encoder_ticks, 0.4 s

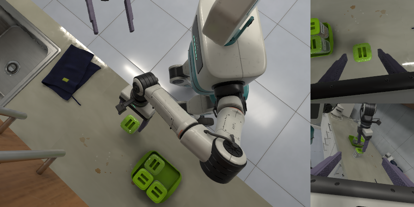R joints 61 34 -22 92 -60 88 -64, 452 -74 253, -12 95 -29, 89 23 39, 128. L joints -25 145 42 122 -70 75 109, 419 253 124, 28 28 -92, 71 -70 0, 96. Torso joints 253. Camera 332 368 970, -2 -20 -98, -100 7 0
2742,2431,1800,3098,1362,3052,1324,128,1758,3699,2529,3435,1251,2897,3285,96,253

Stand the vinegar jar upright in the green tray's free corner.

2742,2431,1801,3099,1362,3052,1325,128,1635,3634,2584,3463,1128,2928,3348,96,253
